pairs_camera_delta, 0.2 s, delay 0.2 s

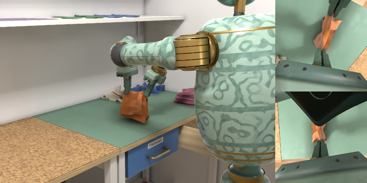R 45 9 1497, -35 83 44, 55 -20 81, 2. L -47 -5 1560, 0 97 24, -56 20 -81, 4. Base. Camera 1312, 0 -97 -24

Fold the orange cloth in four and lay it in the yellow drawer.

R: position x=+9 y=-26 z=-2 rotation rx=-0.3 ry=-3.7 rz=-1.7 grip=-2 | L: position x=+3 y=-24 z=-10 rotation rx=-0.2 ry=-4.4 rz=-1.0 grip=+2 | base forward=+0 left=+0 turn_left=+0.0
